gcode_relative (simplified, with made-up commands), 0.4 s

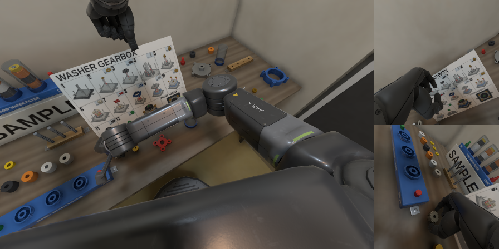R 297 222 23, 6 -3 -100, 43 90 0, 21, tips 15 22 124, 15 72 125, 6 43 74, -10 40 66, -21 39 59. L 458 59 343, 0 -1 -100, -91 -42 0, 6, tips 17 -32 106, 18 -62 108, 6 -44 75, -10 -40 66, -22 -39 59. Base. Head -12 59. Camera 72 -13 566, 48 -11 -87, -21 -98 1

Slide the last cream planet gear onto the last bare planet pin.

T1 G91 G1 X0.2 Y-0.1 Z-2.1 A0.0 B0.0 C0.0 S20.6
T2 G91 G1 X0.0 Y0.0 Z0.0 A0.0 B0.0 C0.0 S5.6
